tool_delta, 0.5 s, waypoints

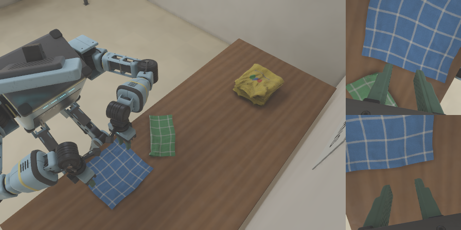R -296 959 398, 10 99 0, 80 -8 -59, 35. L -174 960 569, 1 100 -9, -81 6 59, 33. Base. Camera 1903, 3 79 61, 100 -4 0

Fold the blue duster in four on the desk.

R501500500500500500500 L499500500500500500500 B496498463
